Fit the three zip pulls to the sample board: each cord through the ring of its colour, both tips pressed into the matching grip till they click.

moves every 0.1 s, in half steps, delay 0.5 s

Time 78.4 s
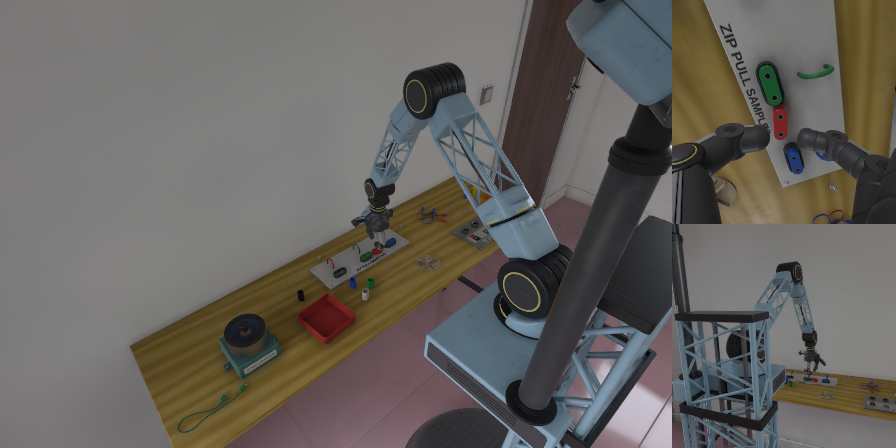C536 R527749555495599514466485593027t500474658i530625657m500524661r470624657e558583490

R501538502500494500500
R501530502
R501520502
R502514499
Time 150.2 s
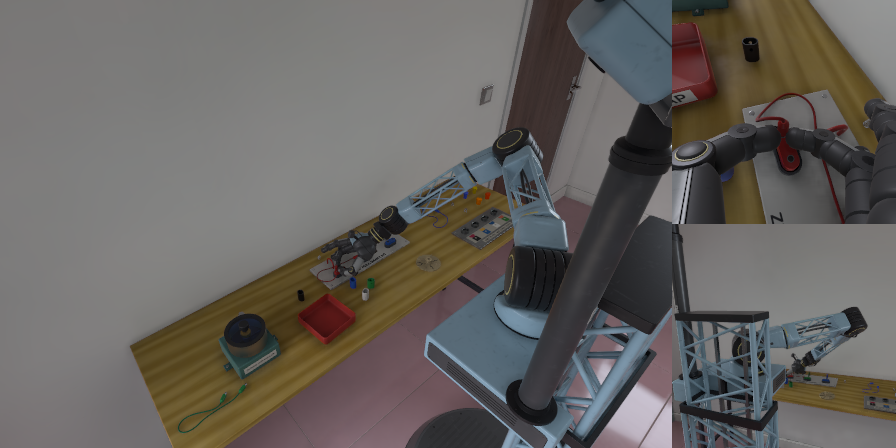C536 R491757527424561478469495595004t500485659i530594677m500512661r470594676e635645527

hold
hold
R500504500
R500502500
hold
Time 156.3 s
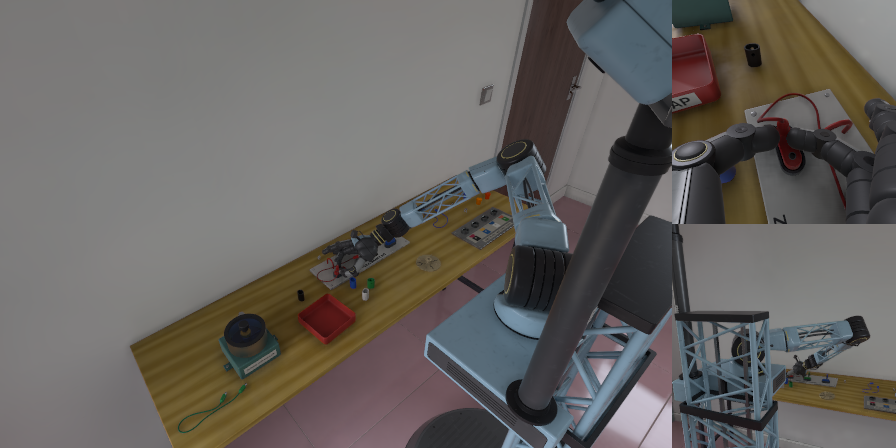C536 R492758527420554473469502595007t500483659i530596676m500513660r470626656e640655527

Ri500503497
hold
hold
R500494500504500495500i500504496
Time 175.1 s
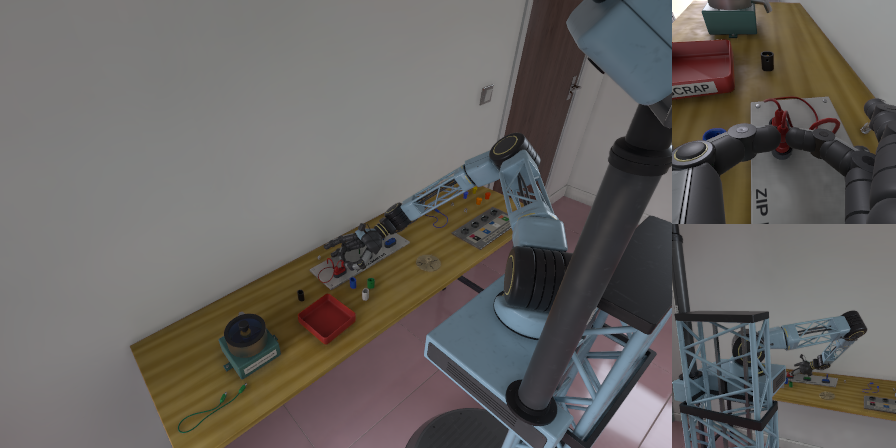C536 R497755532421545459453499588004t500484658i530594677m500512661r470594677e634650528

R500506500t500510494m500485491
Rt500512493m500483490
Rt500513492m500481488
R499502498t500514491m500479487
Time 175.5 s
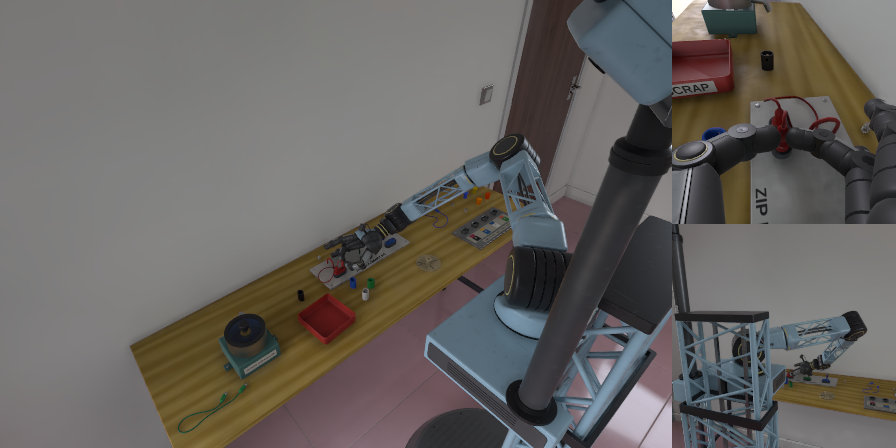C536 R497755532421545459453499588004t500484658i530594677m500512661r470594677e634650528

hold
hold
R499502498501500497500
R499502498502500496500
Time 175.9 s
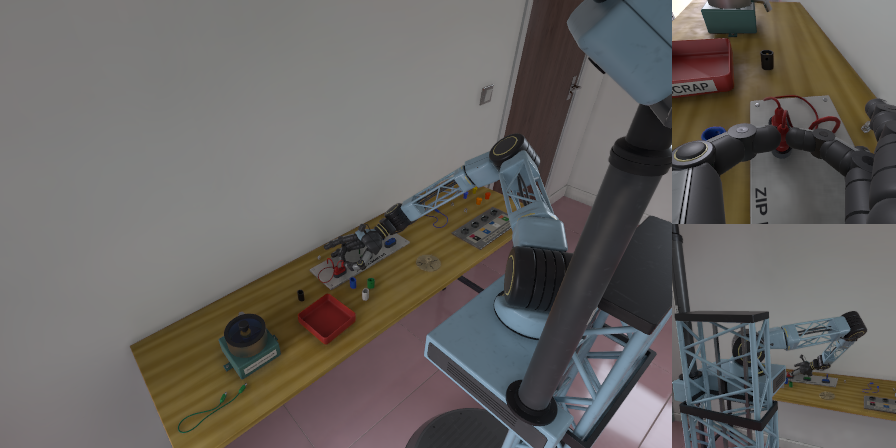C536 R497755532421545459453499588004t500485658i530595677m500512661r470595676e634650528

R499502498504500495500
R499504498504500495500
R497504499503500493500
R497504499503500493500
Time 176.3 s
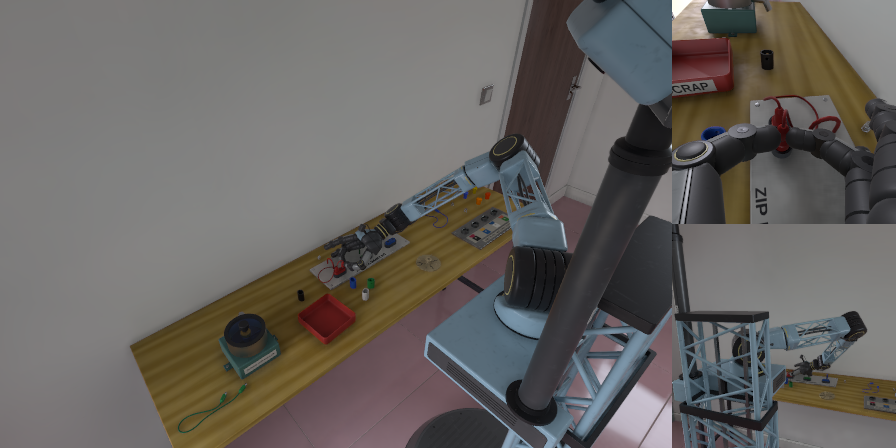C536 R497755532421545459453499588004t500485658i530595677m500512661r470595676e634650528

R500504500504500495500
R500504500
hold
hold
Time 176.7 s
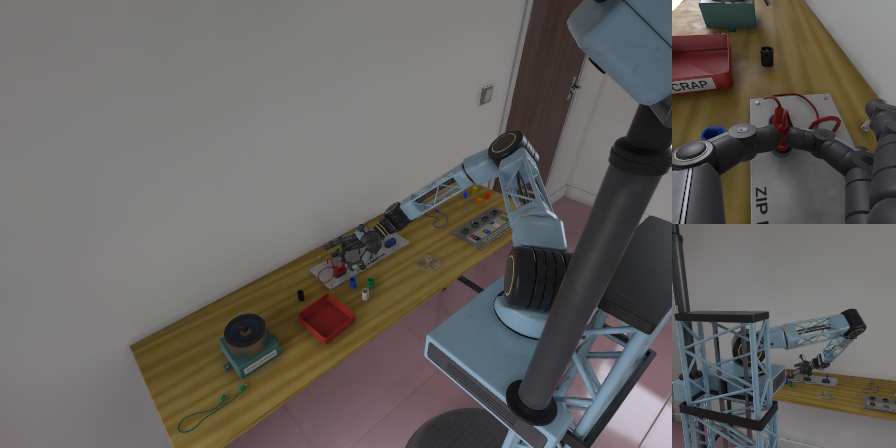C536 R496756532422548460453498588004t500485658i530595677m500512661r470595676e632647528

hold
R500502500
hold
hold
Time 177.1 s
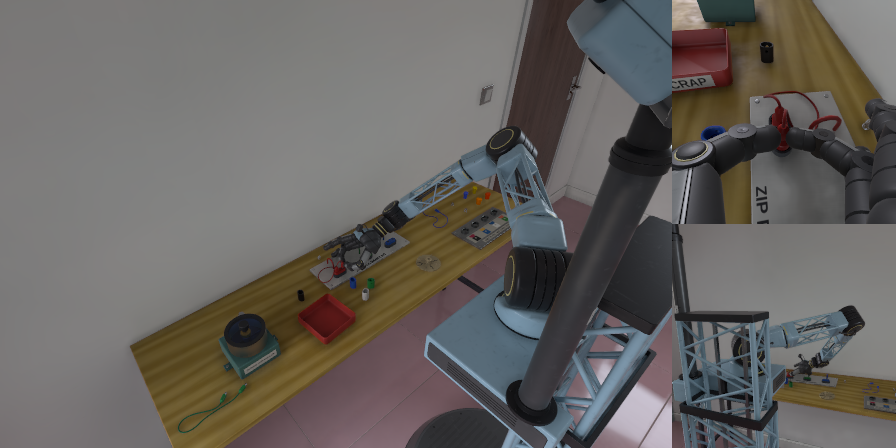C536 R496756531424552461453498588004t500485658i530595677m500512661r470595676e630644528

R498502501
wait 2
R500502500
Rr500508496
Rr500512493
Rr500512493
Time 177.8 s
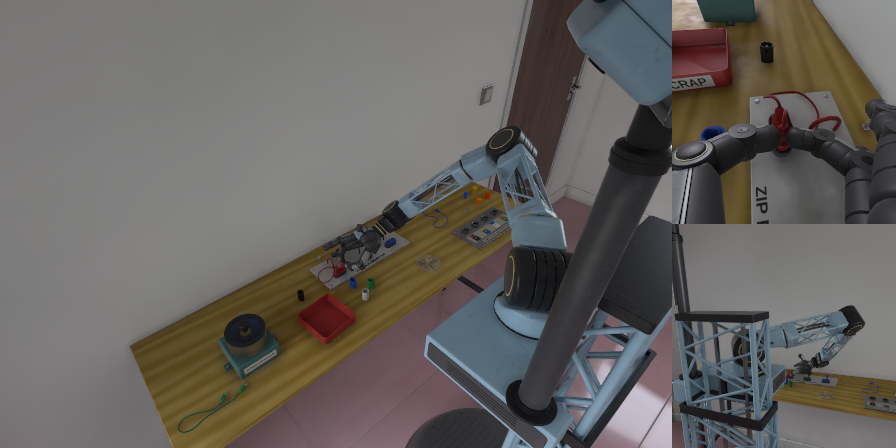C536 R496756531424552461453498588004t500485658i530595677m500512661r470595676e630644528

Rr500512493
Rr500512492
Rr500512492
Rr500510493
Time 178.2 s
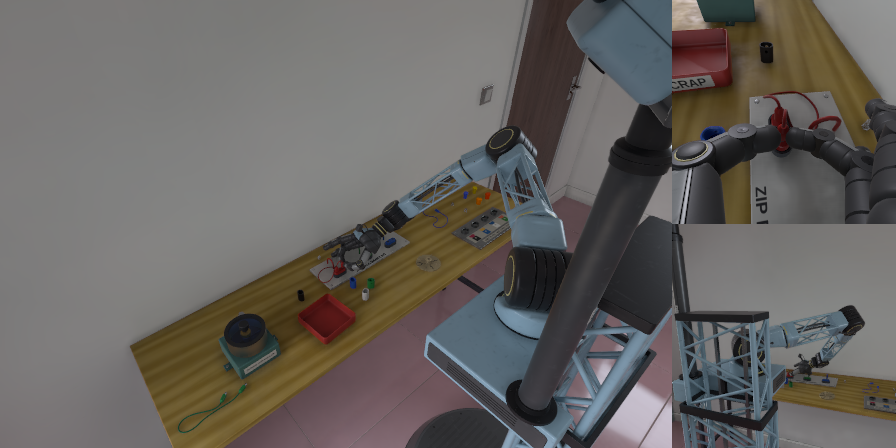C536 R496756532424552461453498588004t500485658i530595677m500512661r470596675e630644528

Rr500507495
hold
hold
hold
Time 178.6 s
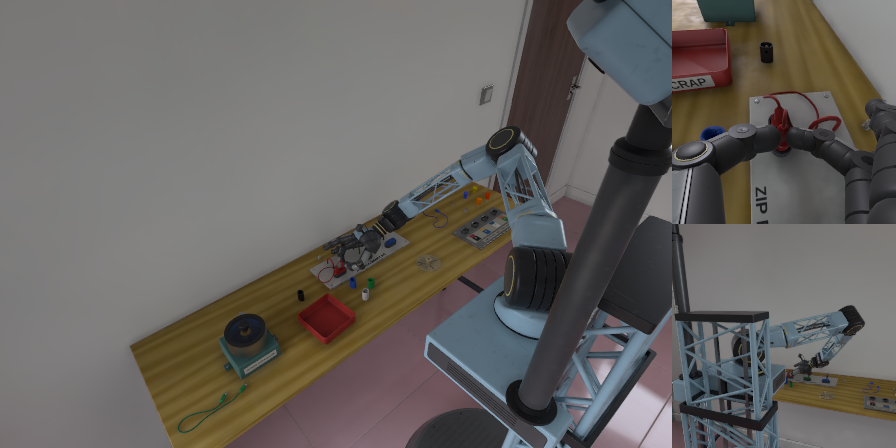C536 R496756531424552461453498588004t500485658i530595677m500512661r470611667e630644528

R500504500
hold
R500506500
hold
R500508500
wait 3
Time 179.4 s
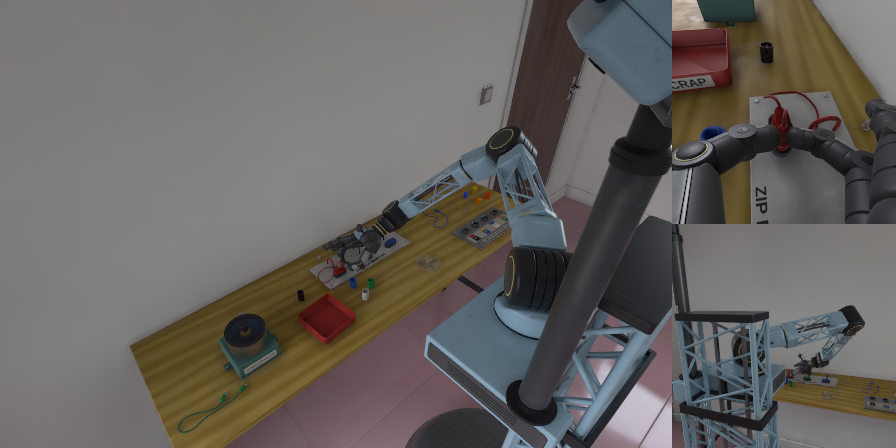C536 R496756532424552461453498588004t500485658i530595677m500512661r470622659e630644528

R498506501500490500500
R497506502500480500500
R497506502500478500500
R497506502502484499500
R498504501502498499500
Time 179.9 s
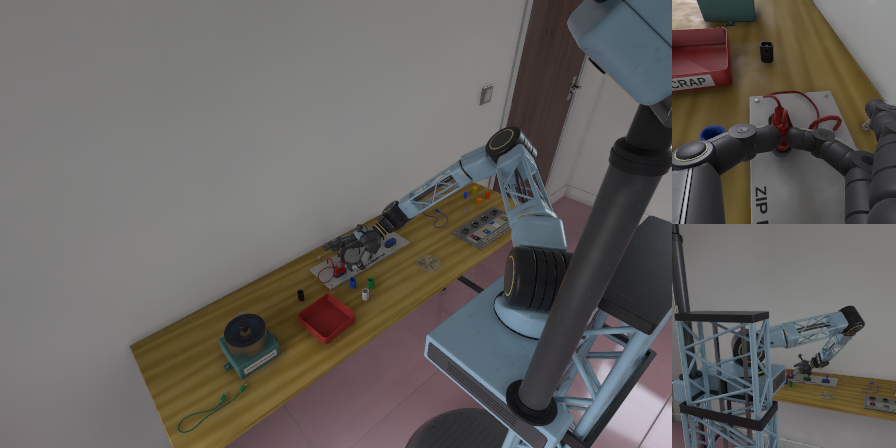C536 R496756531424552461453498588004t500485658i530595677m500512661r470622659e630644528

R502504499500514500500
R502504499500520500500
R500504500500518500500
R499504498500512500500
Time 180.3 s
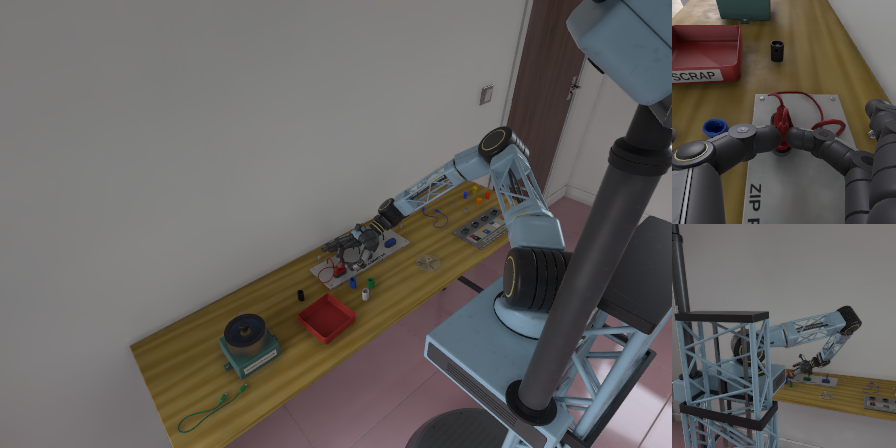C536 R496756531429552452443498582004t500485658i530595677m500512661r470622659e625644529

hold
hold
R500504500499500503500
R500504500499500506500
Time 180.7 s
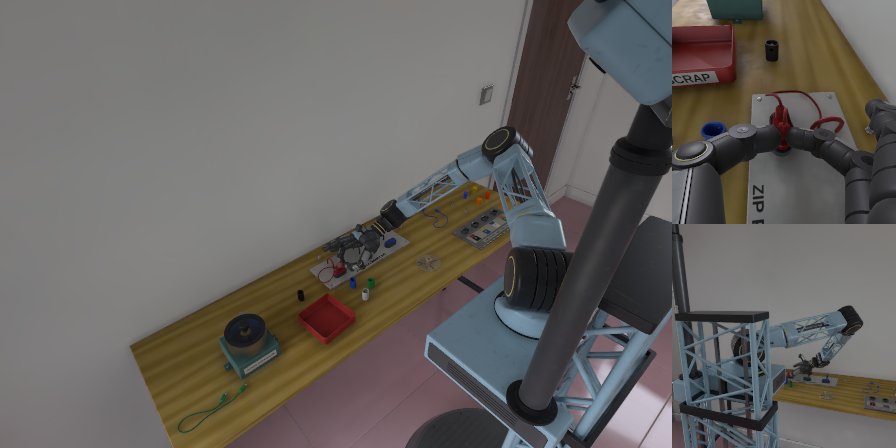C536 R496756531426552458450498587004t500485658i530595677m500512661r470622659e627644528

R501504502497500507500
R501504502497500507500
R500504500497500507500
R500504500
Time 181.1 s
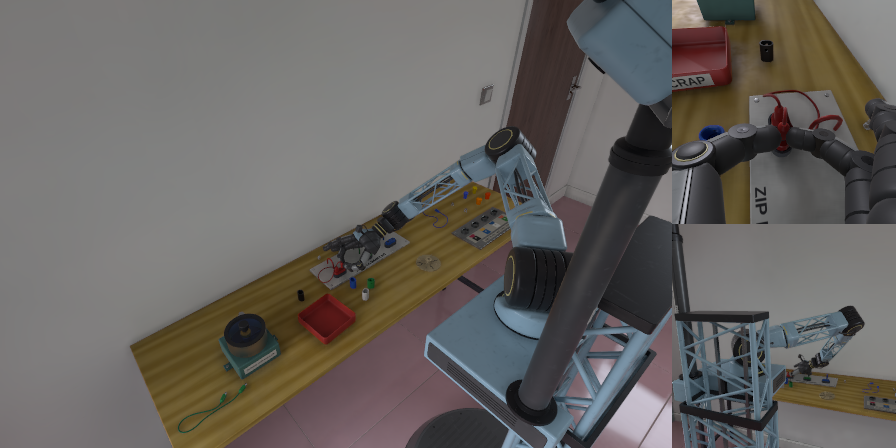C536 R496756531424552461453498588004t500485658i530595677m500512661r470622659e630644528

hold
hold
Rt500510493m500484490r500503497
Rt500504498m500494497r500501499
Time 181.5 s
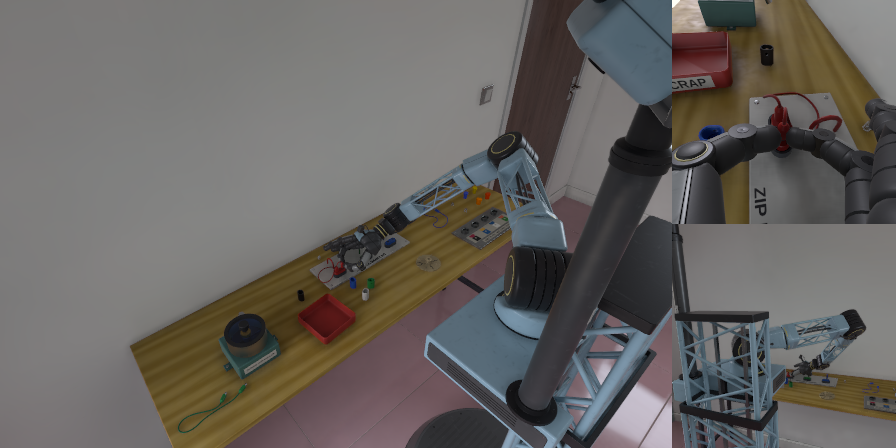C536 R496756531422548460453498588004t500485658i530595677m500512661r470622659e632648528

Rt500499500m500500501r500499500
Rm500501500
Rt500498500r500499501
Rm500502500
Rt500496500i500502499m500504500
Ri500515491m500505499r500501499
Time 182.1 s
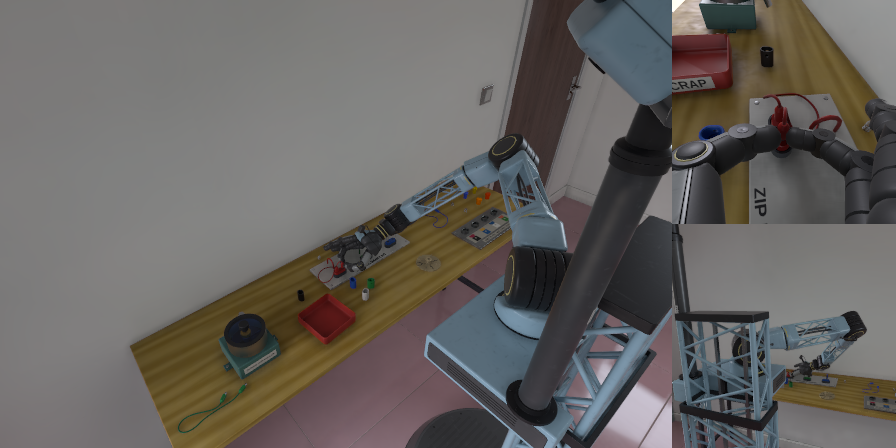C536 R496756532421546460453498588004t500485658i530595677m500512661r470623658e633650528

R500500500t500498500i500517491r500502499
Ri500516490m500502499r500502498
Ri500516489
R500498500i500511491
R500494500502500496500i500512490r500504496
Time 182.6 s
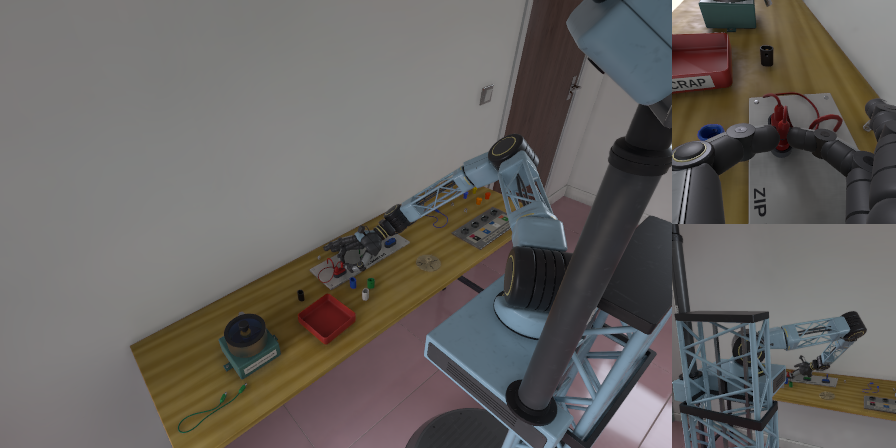C536 R496757532421546460453498588008t500483658i530595677m500514661r470622659e633650528

R499488498510502482500r500505496e479442497
R498482497518502469500e455402493
R496482498523502461500i500503497r500505496e430380488
R496488498523500459500r500502498e406372480
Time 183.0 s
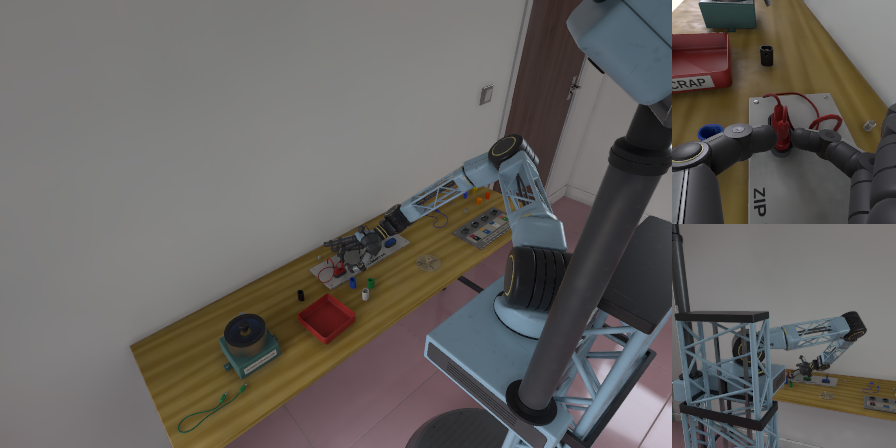C536 R496757532421546460453498588013t500481658i530613667m500517660r470622659e633650528

R496492498522500460500e391372471
R496492498521502463500i500503497e383382464
R499494498522502464500r500502498e381394456
R499496498520500465500e379408450
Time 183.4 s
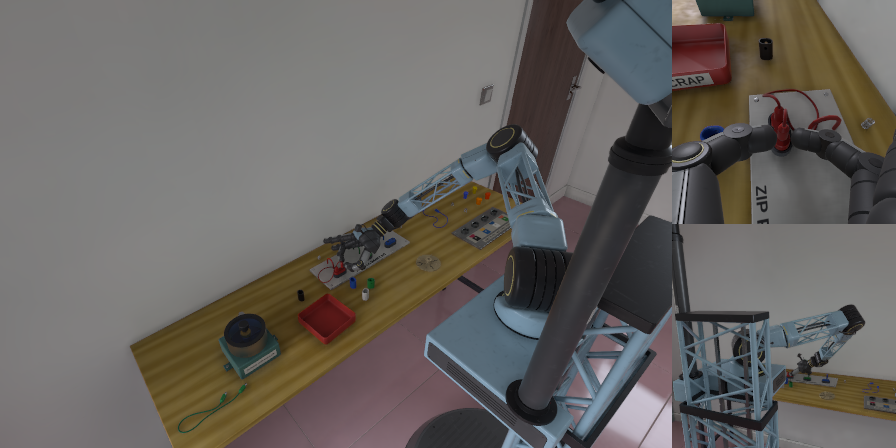C536 R496755531427558464454497589013t500481658i530623659m500517660r470623659e629639527

R497496499519500466500e376418445
R497494499519502466500e377428439
R499494498519502466500e382440436
R499496498517502467500
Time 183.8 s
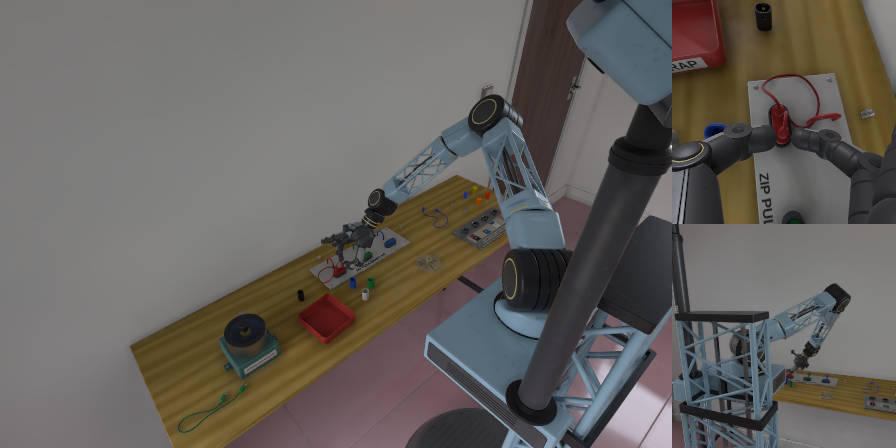C536 R496753531446581476454496589013t500481658i530622660m500517660r470623659e609614522

R499496498518500469500e388462434
R497496499520500468500e397472436
R500496500520502468500e408484443
R498496501512502478500
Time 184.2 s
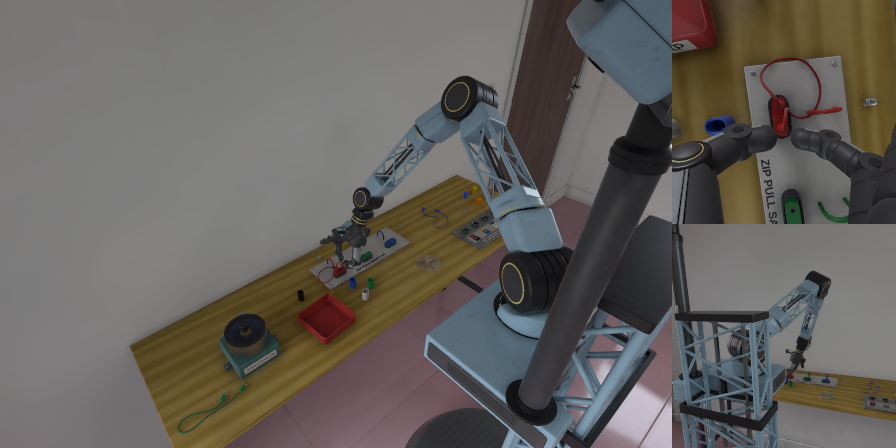C536 R496753531466593488454495589013t500481658i530622659m500517660r470623659e585598511

hold
hold
hold
R499502498
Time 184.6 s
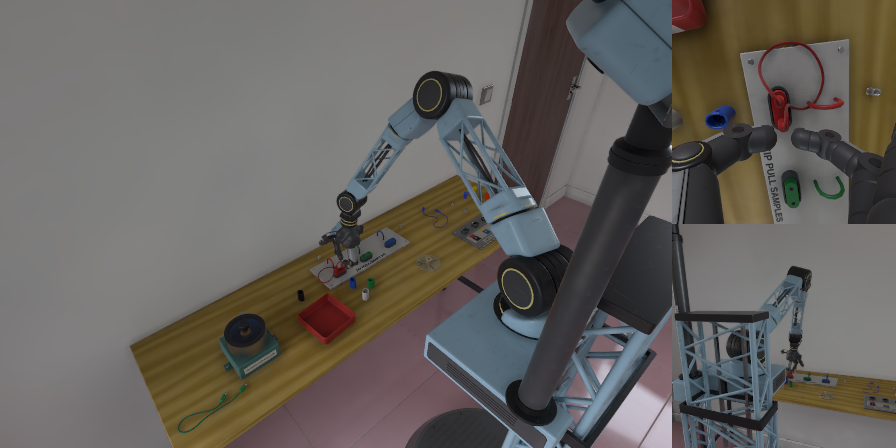C536 R496752531487599501454493588013t500481658i530622659m500517660r470623659e564589498

hold
hold
R500502500
hold
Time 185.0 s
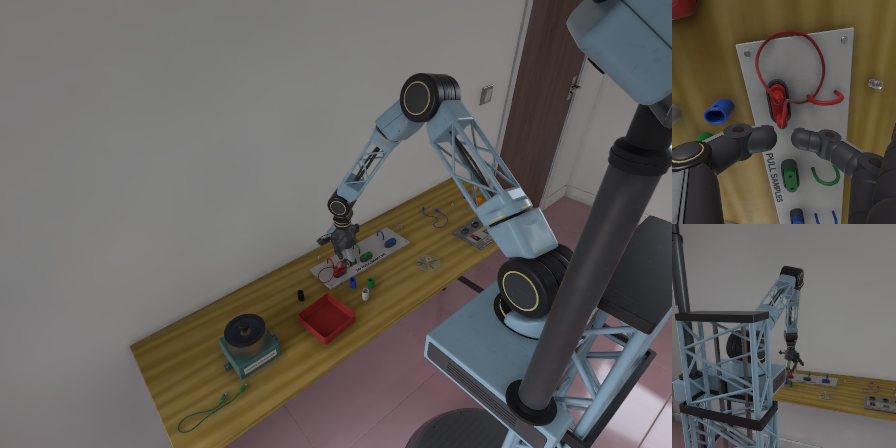C536 R496751531497600506454493588013t500481658i530622659m500517660r470623659e557588494

hold
hold
R498500497t500504500i500503497m500496500r500502498
R495500496t500505500m500495500
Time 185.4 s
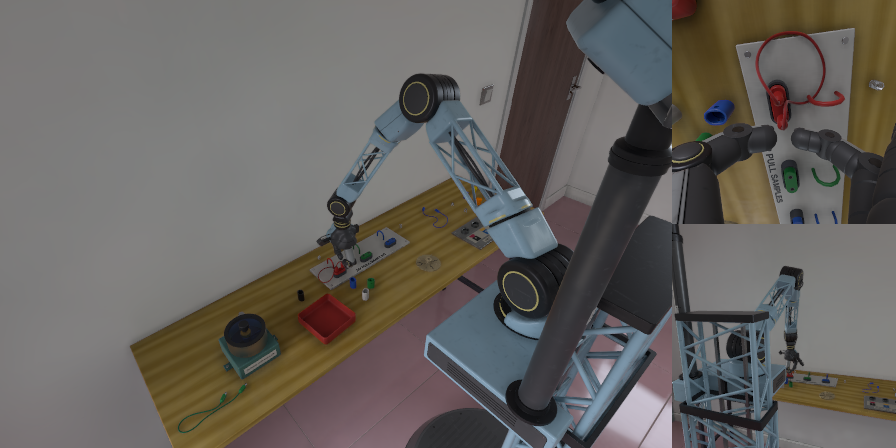C536 R496752531497600506454493588013t500481658i530622659m500517660r470623659e556589494

Rt500505500m500495500
R499500498t500504500i500503497m500495500
Rt500504500m500495500
Rt500504500m500495500
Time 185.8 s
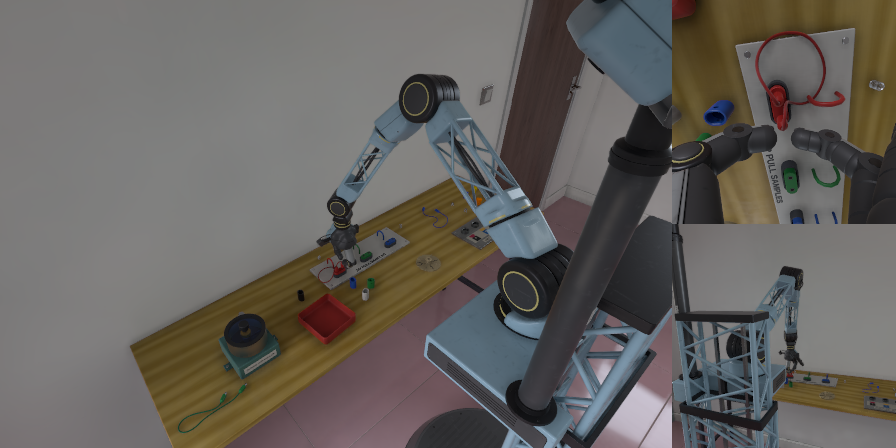C536 R495752531497600506454493588013t500481658i530622659m500517660r470623659e556589494

Rt500504500m500495500
Rt500504500m500495500
R500502500t500499499m500494499
R500508500t500503498m500495497
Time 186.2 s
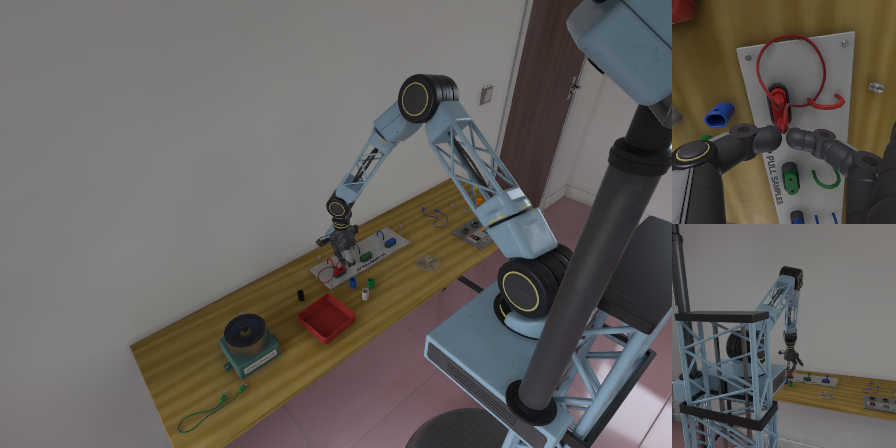C536 R495752530497600506454493588002t500486658i530621660m500511660r470622659e555589494

R500514500t500504497i500502498m500493496r500500499
R502520499i500501499r500499501
R503524501i500500499
R503530501i500501499m500494498r500501499
R502534499
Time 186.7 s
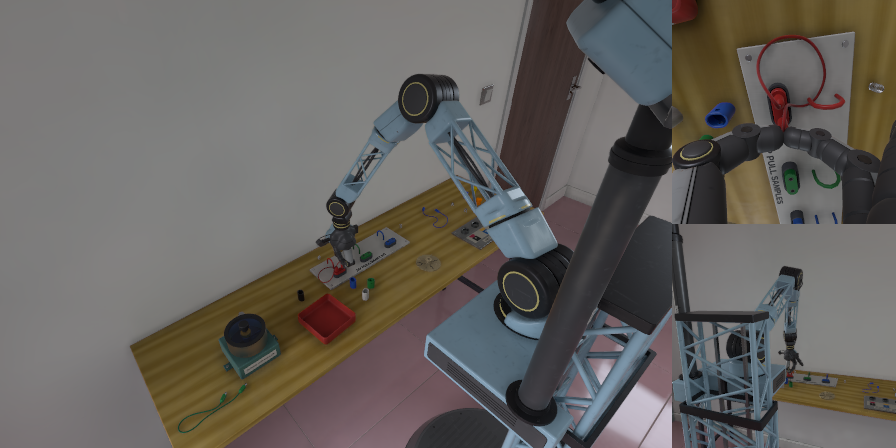C536 R495752530497600506454493588000t500488659i530621661m500508662r470622659e556589493

R500530500
Ri500503497r500498501
Rr500497502
Rr500496503
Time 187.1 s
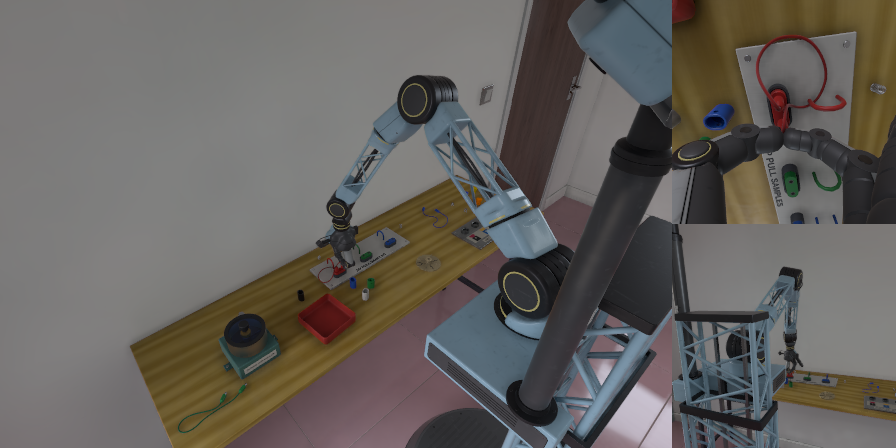C536 R495753530497600506454493588000t500488657i530619662m500508659r470620662e555590494

hold
hold
R502520499
R502514499
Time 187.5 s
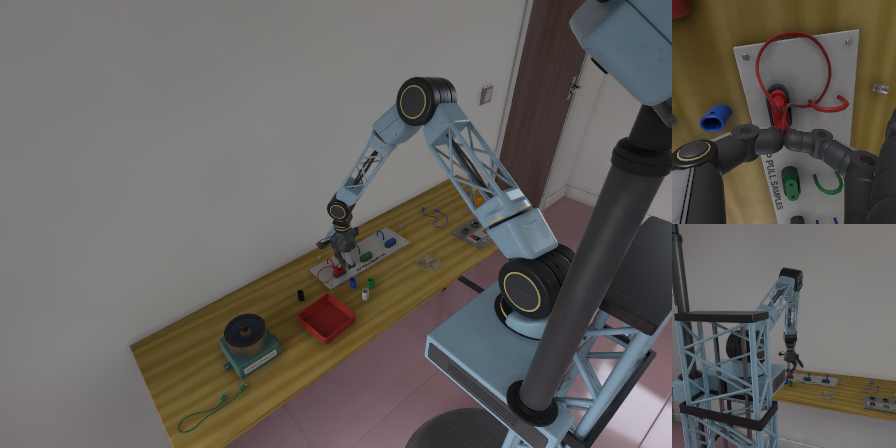C536 R495755531496600506454493588000t500488655i530617664m500509657r470620661e554591494

R502508499
R502502499
R501498497i500505496
R502498496
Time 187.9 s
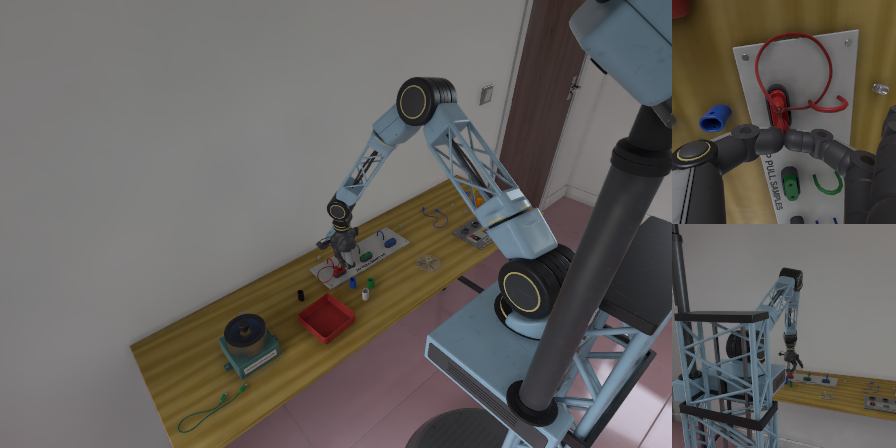C536 R495755531496600506454493588000t500488655i530614666m500509657r470616664e554591494

R500498500
R500500500
R500504500
R500510500
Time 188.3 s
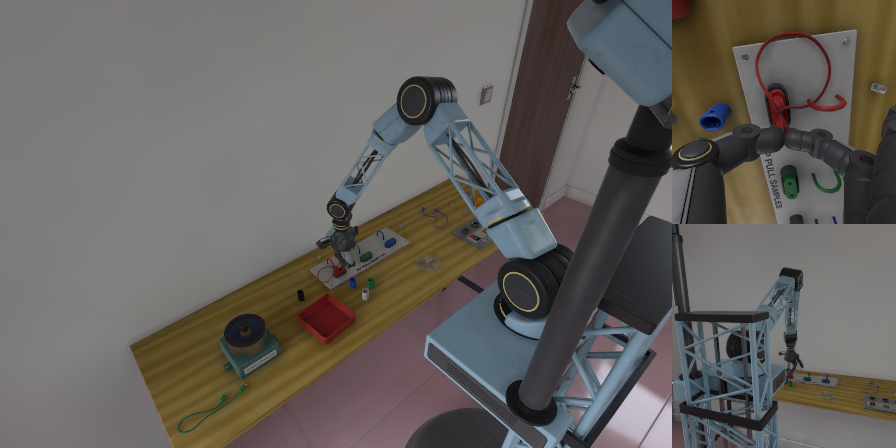C536 R495754531497600506454493588000t500488657i530614666m500509659r470616664e555590494

R500516500
R500522500
R500528500
R500532500
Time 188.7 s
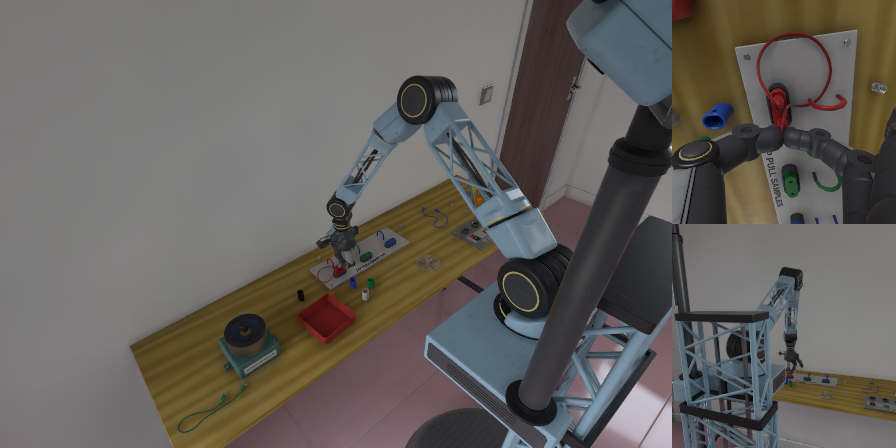C536 R495753531497600506454493588000t500488658i530616664m500508661r470616664e555590494

hold
R501530502
hold
hold
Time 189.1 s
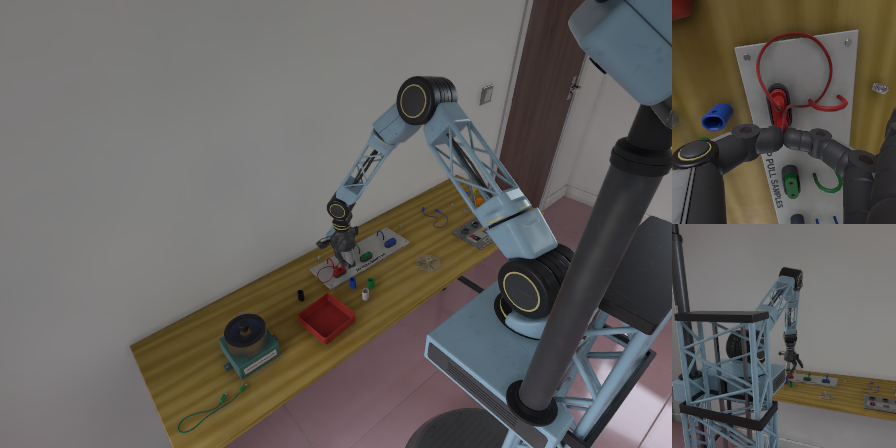C536 R495754531497600506454493588000t500488657i530616664m500509659r470616664e554590494

R500522500
R500514500
R500508500
R500502500
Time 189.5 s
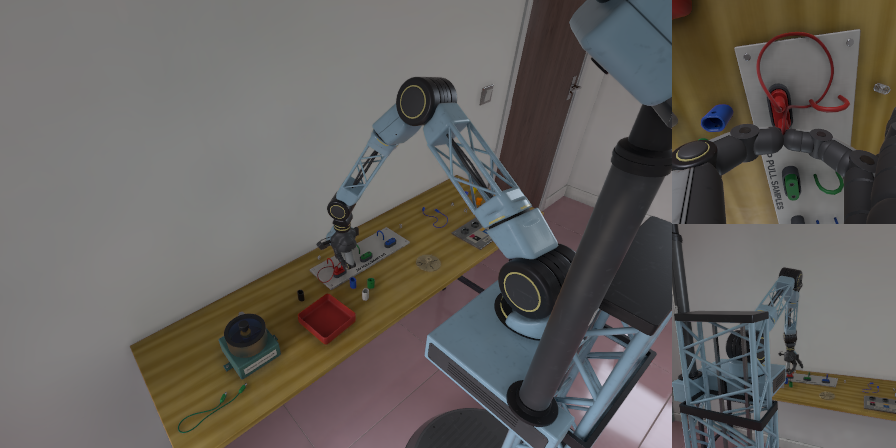C536 R495755531496600506454493588000t500488655i530616664m500509657r470616664e554591494

R500500500
R500498500
R500498500
hold
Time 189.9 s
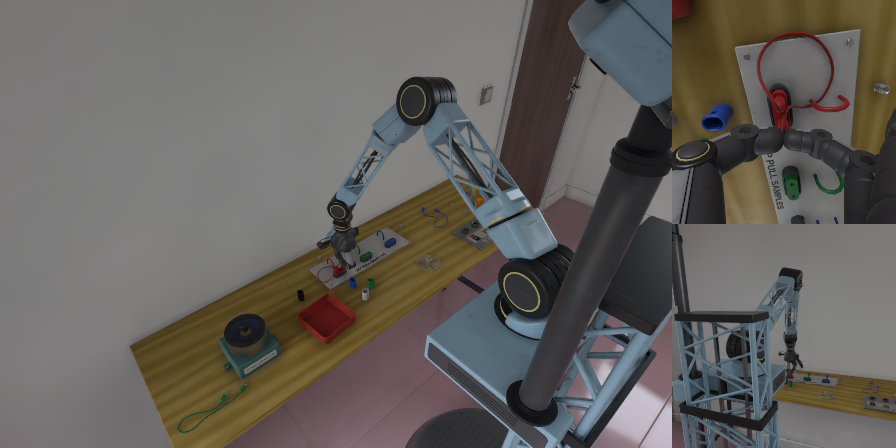C536 R495754530496600506454493588000t500488656i530616664m500509658r470616664e554590494

Rt500505498m500493496
Ri500502498m500492496r500498501
Rt500505497i500503497
Rt500502498i500505496m500496497r500501499
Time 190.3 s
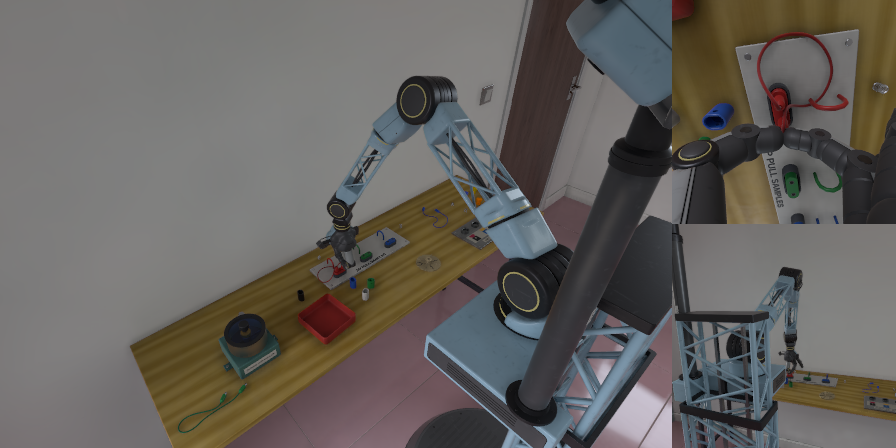C536 R495754531497600506454493588000t500488658i530616664m500508661r470616664e555590494

Rt500495499i500509492m500504498r500507495
Rt500491500i500508493m500510499r500509493
Rt500491501m500511500r500508493
Rt500493500i500505496r500505496
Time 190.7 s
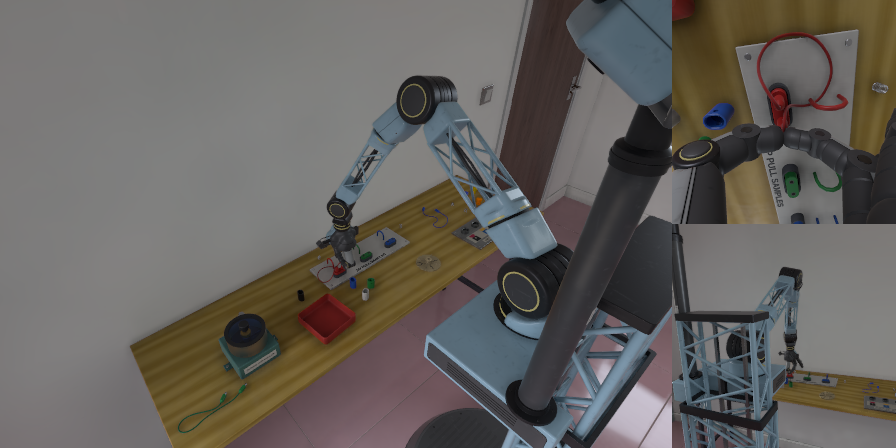C536 R495753531497600506454493588000t500488658i530616664m500508661r470615664e555589494

Rt500497500m500503501
Rm500501500
R500498500i500504496
R500488500
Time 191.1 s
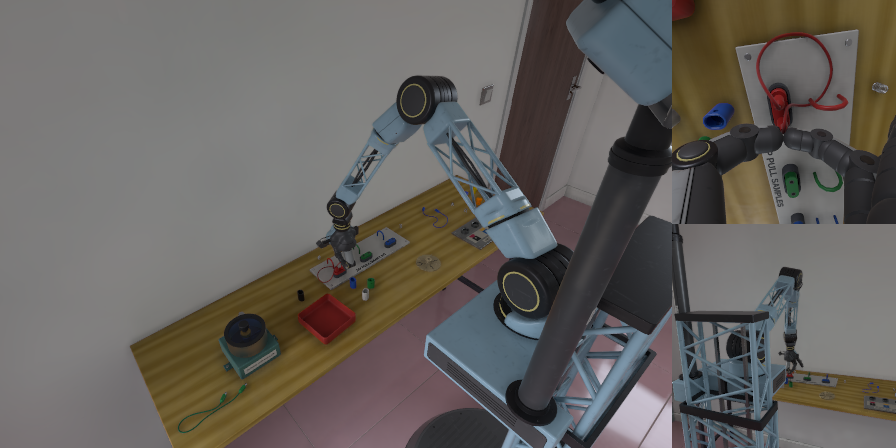C536 R495753531497600506454493588003t500485658i530619662m500511659r470620661e555589494

R499474498i500503497
R491450489500498500500i500504496
R480428477i500503497
R469416460500496500500e516446459
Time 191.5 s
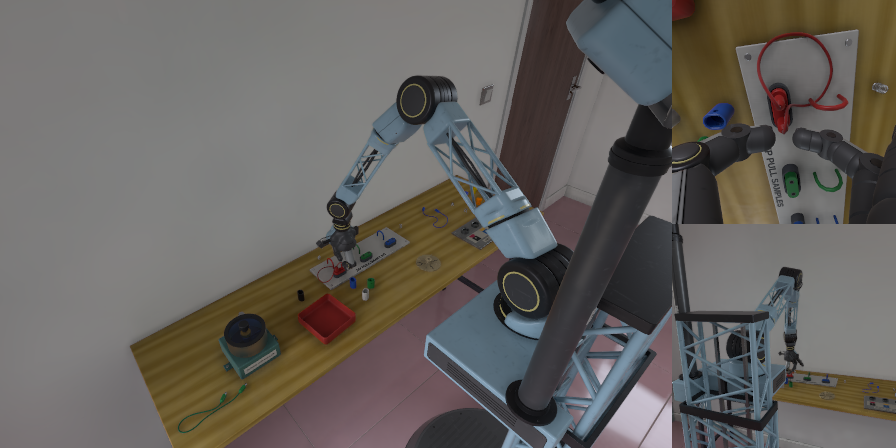C536 R495753531497600506454493588016t500479658i530622660m500519660r470625657e555589494

R461414447500492500500e514448455
R453430435500490500500e502456456
R447448425500488500500i500503497
R439468418500484500500
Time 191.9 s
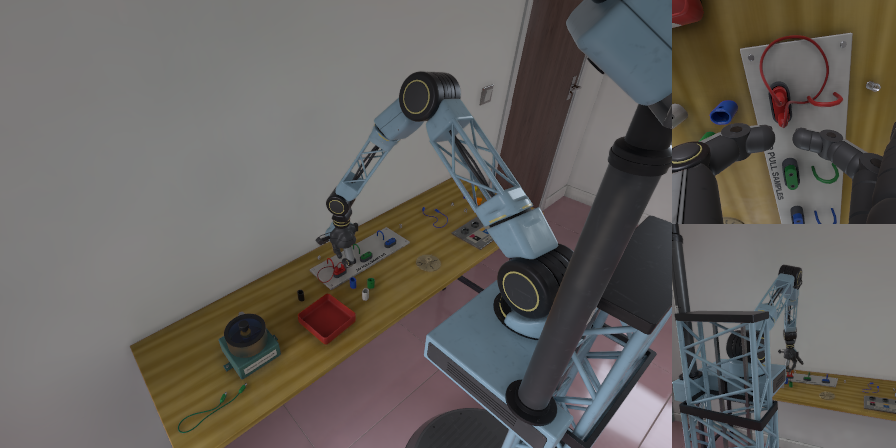C536 R494748530497600506453493588017t500479658i530621660m500519660r470625657e556586491

R435484411498480501500
R435494407499478503500i500503497
R432500403499478503500
R430500403501478502500i500503497e460506471
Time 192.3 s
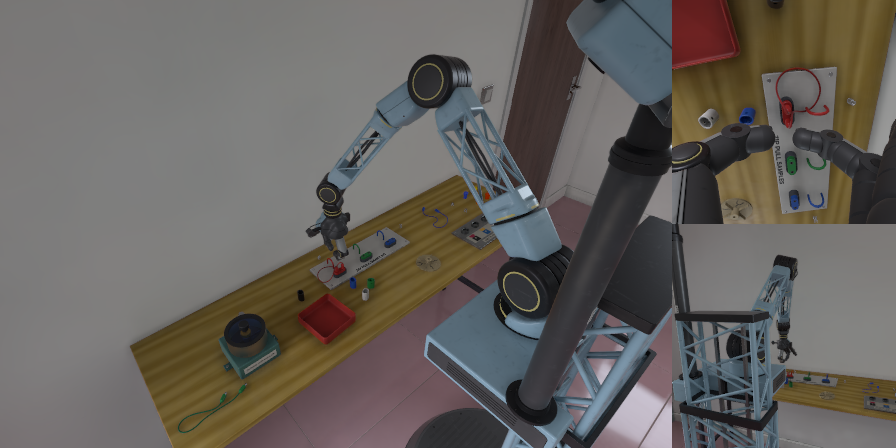C536 R487730519496600506449492586017t500479658i530620661m500519660r470625657e558575482

R431500404501478502500i500503497
R431500404499478503500i500503497
R431500401499478503500
R431502404501478502500i500505496
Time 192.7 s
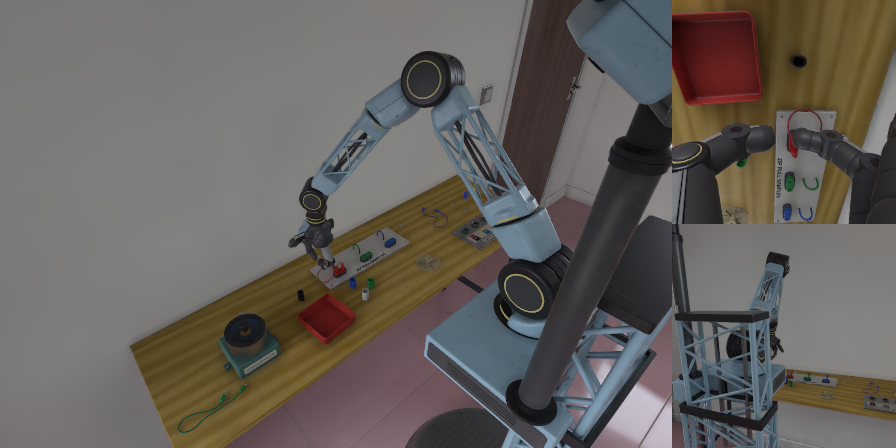C536 R473726500494600506438492578017t500479658i530619662m500519660r470625657e552572473

R431500404501478502500
R431500404502478503500e456516469
R432500403500478504500i500505496
R432500403499478503500i500504496
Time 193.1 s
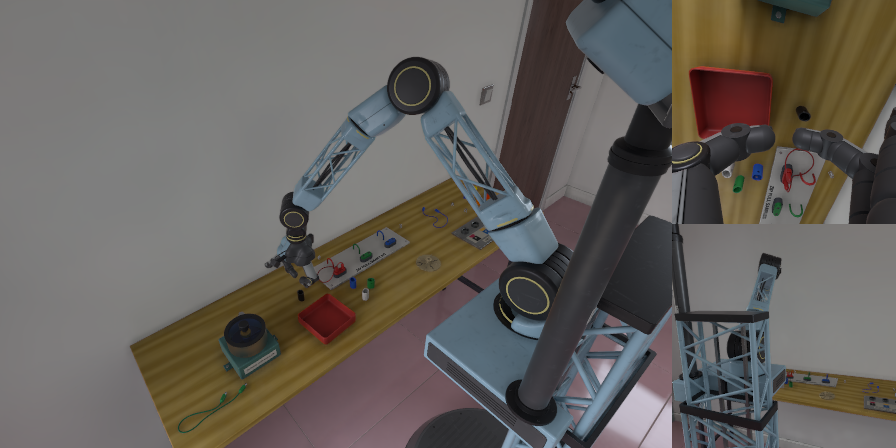C536 R458726479492600505426491566017t500479658i530616664m500519660r470625657e543573466

R431500404502478503500
R430500403502478503500i500504496
R432502403502480503500i500503497
R438508412502482503500e454534466
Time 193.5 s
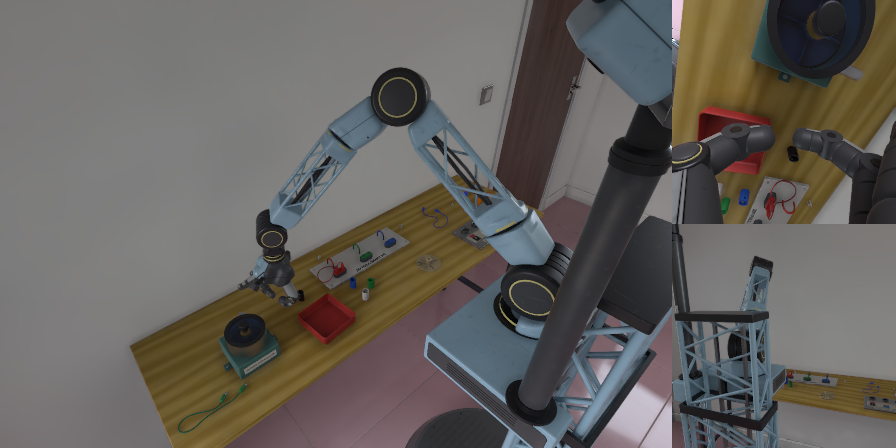C536 R443726458490599505416489553017t500479658i530620661m500519660r470625657e532576458

R443520420502482503500e454540470
R451538432501486502500i500503497
R459552441499490503500
R467568452499492503500i500503497
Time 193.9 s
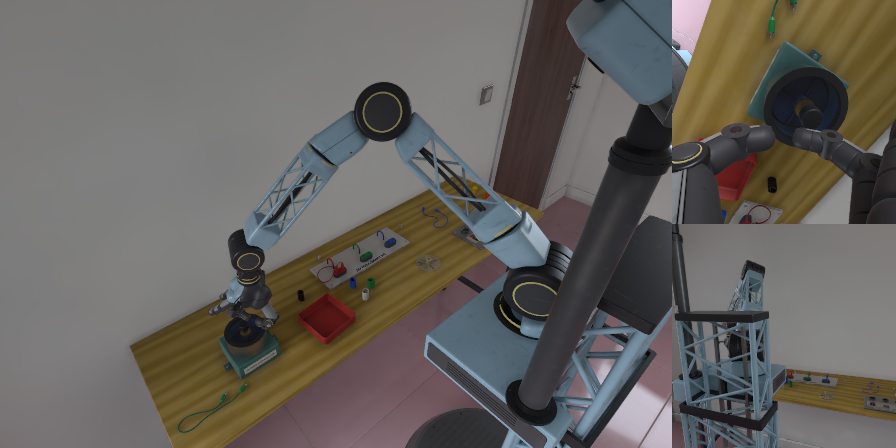C536 R428726436488599504409487538017t500479658i530620661m500519660r470625657e522581450

R473578462i500503497
R477580468501496502500i500503497
R479574471i500503497
R486556478i500503497
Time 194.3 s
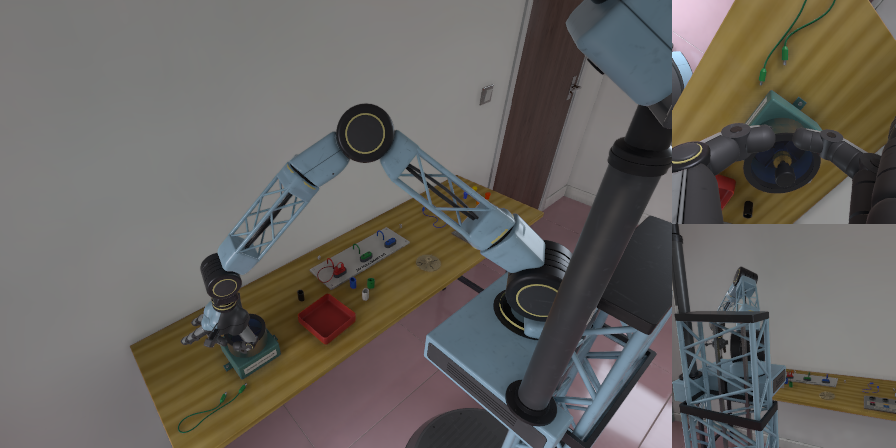C536 R416730419486599504405486526017t500479658i530620661m500519660r470625657e512590443

R491536487499498503500i500504496
R497516495
R499504498i500506495
hold
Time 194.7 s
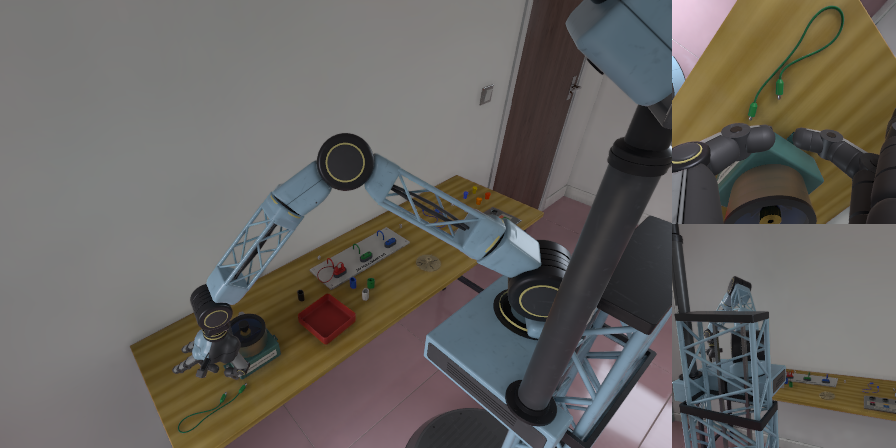C536 R409746409486599503404485522017t500479658i530617663m500519660r470625657e501602437

hold
Ri500505496
Ri500505496
R502498499i500505496
